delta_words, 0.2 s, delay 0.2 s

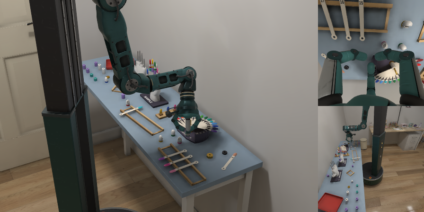R 110 1009 1503, 1 100 0, -2 0 100, 21, tips 0 -19 136, 16 9 137, -16 9 137. Base. Camera 1870, 0 50 86, 100 1 0

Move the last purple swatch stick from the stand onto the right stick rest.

R right 20 down 2 away 101 ccw 3 close 1t500500500i499500500m500500500 B500500500
